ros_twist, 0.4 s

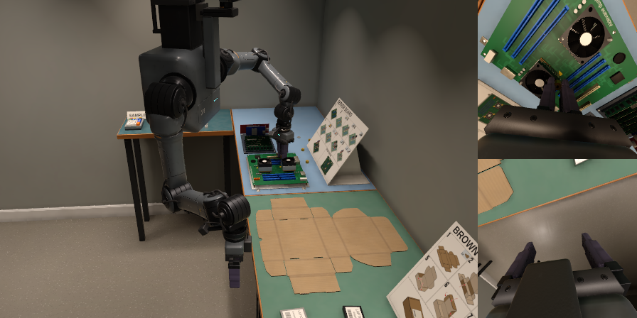R 313 -447 99, 0 0 -100, 24 -97 0, 94. L 297 365 86, 0 0 -100, -82 57 0, 14. Base. Camera 578 -1293 897, -25 86 -45, 96 28 -1

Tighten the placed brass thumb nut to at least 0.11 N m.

right_twist: {linear: {x: 0.000, y: 0.000, z: 0.000}, angular: {x: 0.00, y: 0.00, z: 0.00}}
right_gripper: {position: 0.094}
left_twist: {linear: {x: 0.000, y: 0.000, z: 0.000}, angular: {x: 0.00, y: 0.00, z: -0.02}}
left_gripper: {position: 0.029}
cmd_vel: {linear: {x: 0.000, y: 0.000}, angular: {z: 0.000}}
